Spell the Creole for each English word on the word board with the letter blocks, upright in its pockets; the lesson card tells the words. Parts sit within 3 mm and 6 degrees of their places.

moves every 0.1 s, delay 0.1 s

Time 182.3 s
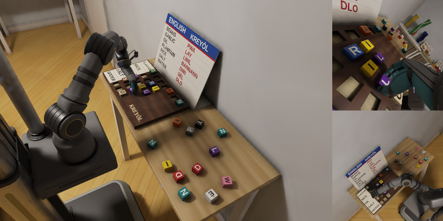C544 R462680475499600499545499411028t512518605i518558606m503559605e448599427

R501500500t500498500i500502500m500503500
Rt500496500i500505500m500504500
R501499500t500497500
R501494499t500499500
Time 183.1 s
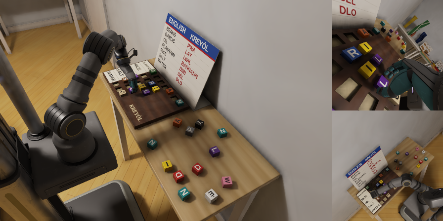C544 R463675474500600499545499411037t512515605i518564606m503564605e447596425

R530484470505486504500e500473459
R539490460506482505500e496471452
R543494456506480505500e490472452
R545497454506480505500
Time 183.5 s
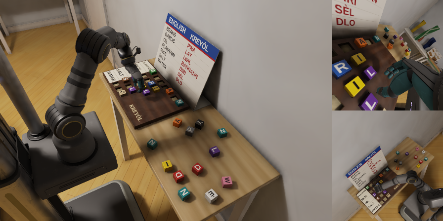C544 R474670463495600505561507421037t512515605i518564606m503564605e445586409

R545498454505480505500
R545499454504480505500
R545499454504479504500
R545499455503479503500
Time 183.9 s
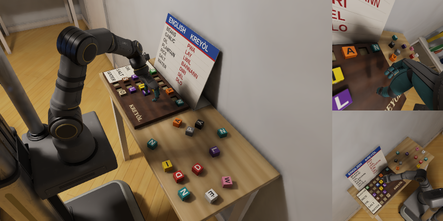C544 R490670447486599509578516439037t512515605i518564606m503564605e439580396

R546499455502479503500
R545500455501479502500
R545500455501479501500
R544499455500479499500
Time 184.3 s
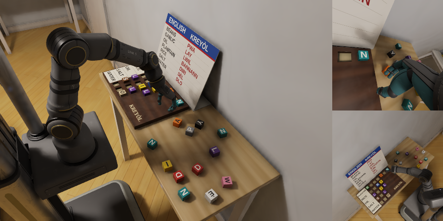C544 R506670430480598507590521463037t512515605i518564606m503564605e438579391

R545499455500479498500
R544500455499478497500
R544500455500479496500e518507478
R543500456500479494500e520509473
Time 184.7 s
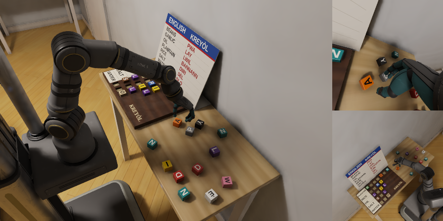C544 R522670414481598502597519488037t512515605i518564606m503564605e443580385

R544500455500479493500
R543502455500479493500
R542505456501479493500
R537511461502480492500
